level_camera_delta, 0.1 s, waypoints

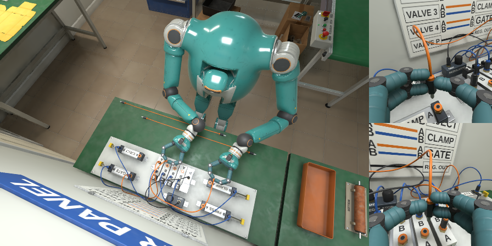R -129 816 154, -67 13 -73, -74 -17 65, 5, tips 0 -13 130, 12 8 130, -12 10 131. L 91 819 66, -65 14 -75, -72 18 66, 6, tips 0 13 130, 12 -9 131, -12 -10 131. Base. Camera 955, -5 92 39, 100 5 0

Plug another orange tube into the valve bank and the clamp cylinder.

R499515496496504499495t500506496i500496498m500494497 L496519498499500504494t500494496i500505497m500506497 B500500500
